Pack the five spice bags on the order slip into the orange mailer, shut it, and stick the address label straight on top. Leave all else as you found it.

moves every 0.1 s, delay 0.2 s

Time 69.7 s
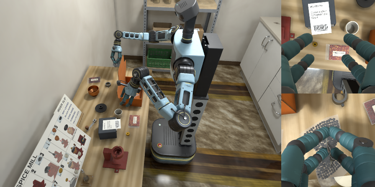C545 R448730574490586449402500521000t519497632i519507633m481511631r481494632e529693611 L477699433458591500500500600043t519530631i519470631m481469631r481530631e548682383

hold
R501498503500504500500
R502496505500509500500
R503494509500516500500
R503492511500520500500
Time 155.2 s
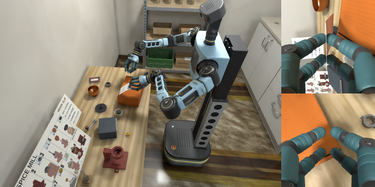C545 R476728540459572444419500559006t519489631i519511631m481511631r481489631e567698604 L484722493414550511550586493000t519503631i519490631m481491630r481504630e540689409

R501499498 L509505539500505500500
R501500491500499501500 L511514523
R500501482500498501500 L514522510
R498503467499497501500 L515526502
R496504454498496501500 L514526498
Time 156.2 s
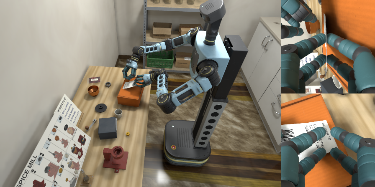C545 R474731520462570440415500553006t519489631i519511631m481511631r481489631e560702594 L492735511415550517549586490000t519503631i519490631m481491630r481504630e538698426

R501519489
R501519496
R501518499
R501512500
hold
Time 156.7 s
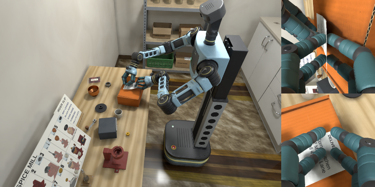C545 R473738512463570438414500551006t519489631i519511631m481511631r481489631e558704587 L494738510415550517549586490000t519504631i519491630m481491630r481504630e539699426

Rr500500501
hold
Rm500501501
hold
Li500505498
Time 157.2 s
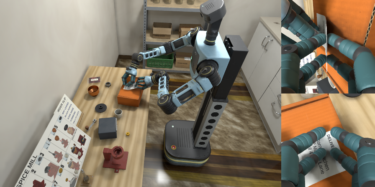C545 R473739512463569438414500552006t519489631i519511631m481511630r481489631e559705587 L494738510415550517549586490000t519504631i519491630m481491630r481504630e539699426

hold
hold
Rm500501501
L501499500t500498499i500503499m500503499r500498499
Rm500501502 L501498500t500499500i500501500m500501500r500499500
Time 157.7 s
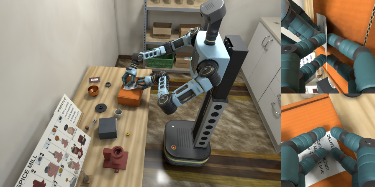C545 R473739512463569438414500552006t519489631i519511631m481511631r481489631e559705587 L494738510415550517549586490000t519504631i519491630m481491630r481504630e539699426

Rr500499501 L501496500t500502500i500498500m500498500r500502500
L501495500t500504500i500496500m500496500r500504500
Lt500509500i500493500m500493500r500508500
L501496500t500511499r500511499
L501496500t500511499i500497500m500497500r500510499
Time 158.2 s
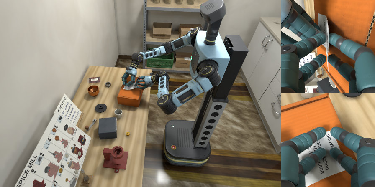C545 R473739513463569438414500552006t519489631i519511631m481510631r481489631e559705587 L494737510415551517550586490002t519507631i519489631m481489631r481508631e539699426

L501496500t500508499i500499500m500499500r500508499
Rm500503501
L503497499t500501500i500501500m500501500r500501500
Lt500498500r500497500
Rm500503501 L504498499t500497500r500496500
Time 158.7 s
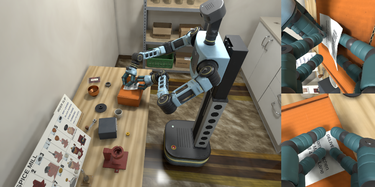C545 R473739513463569438414500552006t519489631i519511631m481510631r481489631e559705587 L493736510415550517549586490020t519521631i519484631m481484631r481520631e539699426

L504499499
Rm500503501 L504499499
L504499499
L505499499t500498500r500498499
Rm500503501 Li500501500
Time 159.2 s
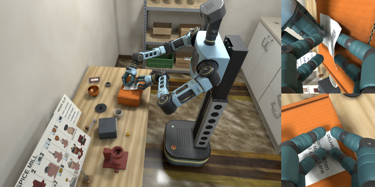C545 R473739512463569438414500552006t519489631i519511631m481511631r481489631e559705587 L494736510415550517549586490017t519519631i519485631m481485631r481518631e539699425

Rm500504501 L505499499
L505499498m500501500r500497499
Rm500504502 L506499498500500500500t500498500i500498501m500499501r500498500
L507499498t500499500
L507500498i500498500
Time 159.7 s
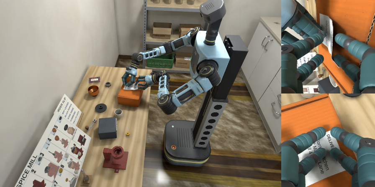C545 R473739512463569438414500552006t519489631i519511631m481511630r481489631e559705587 L495736510415550517549586490015t519517631i519486631m481486631r481517631e539699425

L507500498m500499500
Rm500504502r500499500 L509499498
L513498497
L516497497e501500498
L517497496e501500498
